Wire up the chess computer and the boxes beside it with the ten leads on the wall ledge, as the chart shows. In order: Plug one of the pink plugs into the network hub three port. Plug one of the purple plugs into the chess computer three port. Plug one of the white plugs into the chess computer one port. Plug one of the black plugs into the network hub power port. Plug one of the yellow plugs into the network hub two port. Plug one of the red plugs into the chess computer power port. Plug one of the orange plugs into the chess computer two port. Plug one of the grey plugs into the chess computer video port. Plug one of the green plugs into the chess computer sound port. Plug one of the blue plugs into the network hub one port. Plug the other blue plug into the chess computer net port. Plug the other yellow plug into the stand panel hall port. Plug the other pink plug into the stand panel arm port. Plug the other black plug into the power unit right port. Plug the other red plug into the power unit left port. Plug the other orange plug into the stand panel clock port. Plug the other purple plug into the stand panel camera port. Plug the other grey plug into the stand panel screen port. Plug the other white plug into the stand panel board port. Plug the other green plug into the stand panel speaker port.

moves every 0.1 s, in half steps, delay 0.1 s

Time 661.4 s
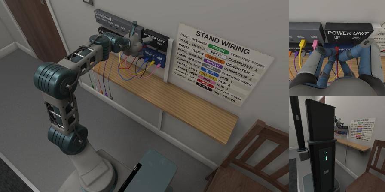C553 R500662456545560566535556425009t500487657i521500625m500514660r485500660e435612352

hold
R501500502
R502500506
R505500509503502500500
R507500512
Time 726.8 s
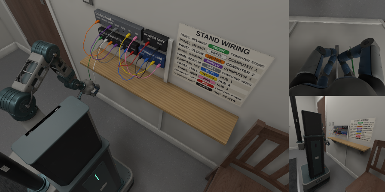C553 R413776479532581549473458587010t500486658i521500625m500514660r486500660e385653436

R497500497
R495496494
R490484488503500500500
R486468480506502498500
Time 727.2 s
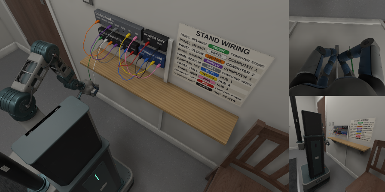C553 R412775477532581550473458586010t500486658i521500625m500514660r486500660e384652435

R480450470508502494500
R475434464509504492500
R475414461515508496500
R482400460519514497500
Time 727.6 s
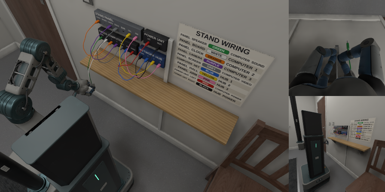C553 R408764471536576553473454584010t500486658i521500625m500514660r486500660e378645429

R493394464522520505500
R504390468523528512500
R519388473526536522500
R529386478528540531500
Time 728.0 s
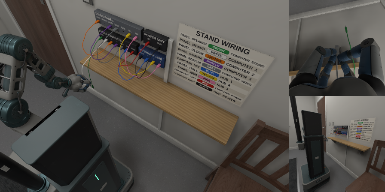C553 R408737463542569559495437577010t500486658i521500625m500514660r486500660e369624408

R537386485531544537500e472450357
R539386491532548538500e462468365
R539380494534552544500
R544382505536554546500
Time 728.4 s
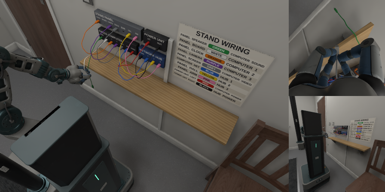C553 R416713461543567561539426554010t500486658i521500625m500514660r486500660e363614382

R546386511535554549500
R544382512539556550500
R547384516539558553500
R547386518539556553500
